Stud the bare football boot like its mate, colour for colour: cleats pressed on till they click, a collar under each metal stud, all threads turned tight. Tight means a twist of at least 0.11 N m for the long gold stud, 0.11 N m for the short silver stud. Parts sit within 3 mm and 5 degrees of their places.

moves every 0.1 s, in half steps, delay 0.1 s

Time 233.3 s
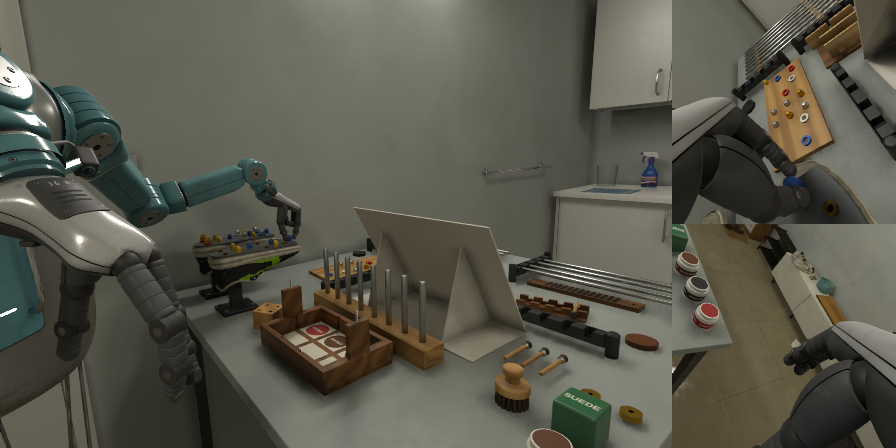C511 R460535312500600500593500463096t515488623i521606624m504606625e418476251 L462558523500600500432500426005t515468625i516439626m507456565e386523466

Li499498500m500500504
hold
hold
L500490502m500500502
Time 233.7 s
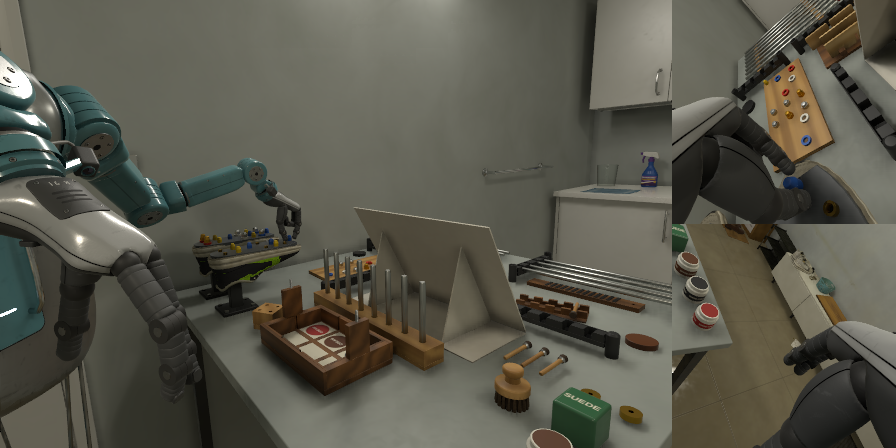C511 R460535312500600500593500463096t515488623i521606624m504606625e418476251 L462558523500600500432500426009t515470625i515436626m507456568e386523466

L502480502m500500502
L504476506m500500502
L507478509m500500502
L511486515m499500502
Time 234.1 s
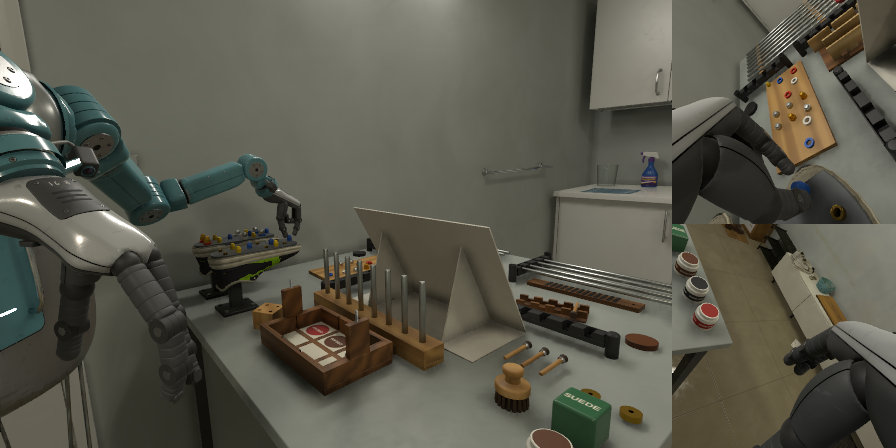C511 R460535312500600500593500463096t515488623i521606624m504606625e418476251 L462555524500600500432500426009t515470625i515436626m507456570e387521467

L512494519m499500502
L509498513m500500502
Lm500500502
L500500500502500500500
